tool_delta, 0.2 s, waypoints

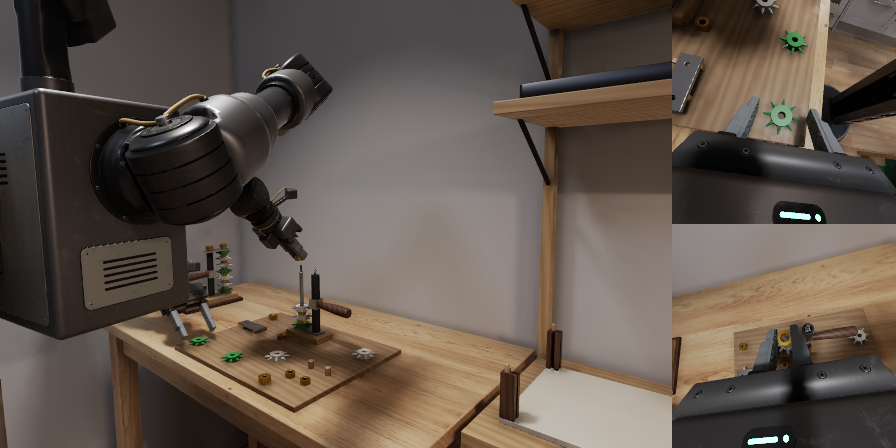R -97 188 1055, 47 71 53, 75 -1 -66, 19. L -348 370 1030, 52 71 -48, -67 0 -74, 67. Base. Camera 418, 0 11 99, 100 2 0

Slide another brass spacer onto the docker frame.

R507488515499500501492 L500499501500500500500 B500500500
